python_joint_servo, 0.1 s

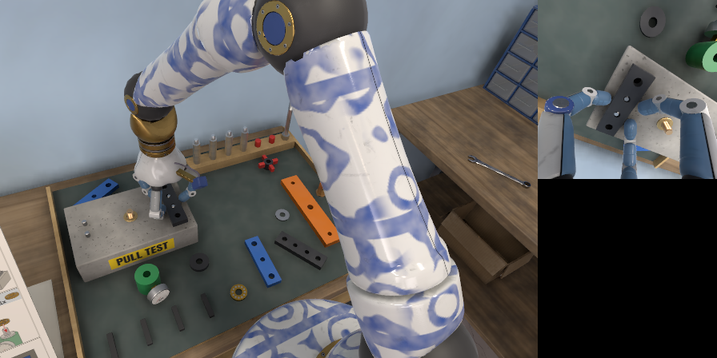R joints -6 39 12 98 -10 46 -67, 522 128 858, -3 0 -100, -1 100 0, 36, tips 0 -33 138, 17 14 130, -17 14 129. Torso joints 517. Base. Camera 42 229 1453, 56 -40 -73, -47 -88 11
arm.servo_j([-0.109, 0.680, 0.214, 1.711, -0.177, 0.802, -1.174])
arm.gripper.move(0.036)
arm.move_thumb(0.000, -0.033, 0.138)
arm.move_index(0.017, 0.014, 0.130)
arm.move_middle(-0.017, 0.014, 0.129)
torso.move(0.517)
base.move(0.000, 0.000, 0.000)

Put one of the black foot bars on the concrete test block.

arm.servo_j([-0.093, 0.640, 0.222, 1.729, -0.171, 0.824, -1.189])
arm.gripper.move(0.039)
arm.move_thumb(0.000, -0.035, 0.139)
arm.move_index(0.020, 0.015, 0.130)
arm.move_middle(-0.019, 0.015, 0.130)
